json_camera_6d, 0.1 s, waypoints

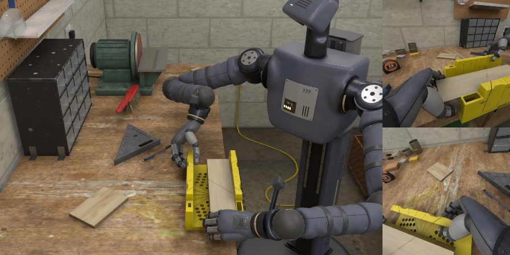R -7 112 1332, 27 93 -23, -93 31 18, 23, tips 15 27 124, 21 63 125, 4 66 126, -12 71 122, -27 70 109. L 90 259 1137, -16 36 92, 98 18 11, 66, tips 16 -8 124, 21 -90 125, 4 -88 125, -13 -87 122, -28 -87 110. Camera 842, 0 -86 -50
{"right": {"position": [-0.007, 0.112, 1.332], "rotation": [-0.235, -0.167, -0.958, -0.933, 0.313, 0.175], "gripper": 0.023, "thumb": [0.015, 0.027, 0.124], "index": [0.021, 0.063, 0.125], "middle": [0.004, 0.066, 0.126], "ring": [-0.012, 0.071, 0.122], "little": [-0.027, 0.070, 0.109]}, "left": {"position": [0.090, 0.259, 1.137], "rotation": [0.124, -0.918, 0.377, 0.978, 0.177, 0.107], "gripper": 0.066, "thumb": [0.016, -0.008, 0.124], "index": [0.021, -0.090, 0.125], "middle": [0.004, -0.088, 0.125], "ring": [-0.013, -0.087, 0.122], "little": [-0.028, -0.087, 0.110]}}

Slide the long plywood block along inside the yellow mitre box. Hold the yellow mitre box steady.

{"right": {"position": [-0.006, 0.112, 1.331], "rotation": [-0.233, -0.166, -0.958, -0.934, 0.311, 0.174], "gripper": 0.022, "thumb": [0.014, 0.027, 0.124], "index": [0.021, 0.058, 0.125], "middle": [0.004, 0.068, 0.125], "ring": [-0.012, 0.072, 0.122], "little": [-0.028, 0.071, 0.109]}, "left": {"position": [0.090, 0.260, 1.135], "rotation": [0.126, -0.918, 0.376, 0.979, 0.177, 0.104], "gripper": 0.052, "thumb": [0.016, -0.032, 0.122], "index": [0.020, -0.074, 0.125], "middle": [0.004, -0.081, 0.125], "ring": [-0.012, -0.085, 0.122], "little": [-0.028, -0.085, 0.109]}}
